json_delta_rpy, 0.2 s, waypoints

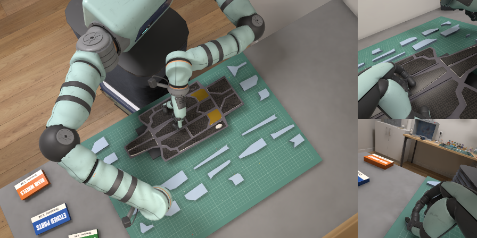R 404 -517 43, -19 -46 -86, -95 31 5, 0, tips 15 33 90, 17 42 91, 6 37 56. L 388 -227 44, -23 -39 -89, -94 34 10, 26, tips 13 -12 91, 13 -65 91, 6 -37 62. Base. Camera 584 -419 1016, -17 21 -96, 78 62 0

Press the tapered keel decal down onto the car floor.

{"right": {"position": {"x": -0.3, "y": -0.1, "z": 0.2}, "rotation": {"roll": -0.1, "pitch": 0.0, "yaw": -0.3}, "grip": 0.01, "thumb": {"thumb_x": 0.1, "thumb_y": 1.4, "thumb_z": -1.0}, "index": {"index_x": 0.1, "index_y": -2.0, "index_z": -1.0}, "middle": {"middle_x": 0.0, "middle_y": -0.1, "middle_z": -0.7}}, "left": {"position": {"x": -0.4, "y": 0.6, "z": -5.7}, "rotation": {"roll": 0.3, "pitch": -0.2, "yaw": 0.0}, "grip": 0.33, "thumb": {"thumb_x": 0.2, "thumb_y": 0.6, "thumb_z": 0.0}, "index": {"index_x": -0.3, "index_y": -0.9, "index_z": 0.7}, "middle": {"middle_x": 0.0, "middle_y": -0.2, "middle_z": -1.6}}, "base": {"forward": 0.0, "left": 0.2, "turn_left": 0.0}}
